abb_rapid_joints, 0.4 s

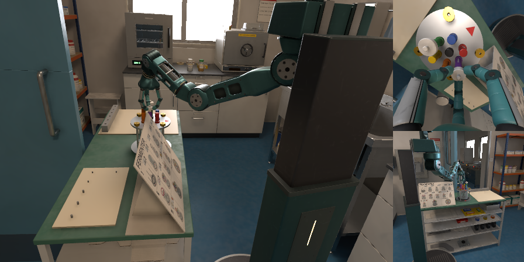R joints -45 56 67 -23 -90 -149, 534 390 246, 0 0 -100, -99 -12 0, 23, tips 0 -20 151, 17 10 151, -17 10 152. Torso joints 686. Base. Camera -589 508 655, 86 -27 -43, -28 -96 5
MoveAbsJ [-44.8,56.3,67.3,-23.2,-90.1,-149.2], vmax, fine, tool0;
g_MoveTo 22.9;
Set_thumb [0.0,-19.9,151.1];
Set_index [17.3,10.0,151.2];
Set_middle [-16.7,9.7,151.5];
Set_torso [686.4];
Set_base [0.0,0.0,0.0];

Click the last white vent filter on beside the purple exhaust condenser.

MoveAbsJ [-44.8,55.6,65.2,-23.2,-87.6,-148.2], vmax, fine, tool0;
g_MoveTo 8.1;
Set_thumb [0.0,3.7,137.4];
Set_index [-9.7,-11.0,129.2];
Set_middle [11.2,-10.3,130.6];
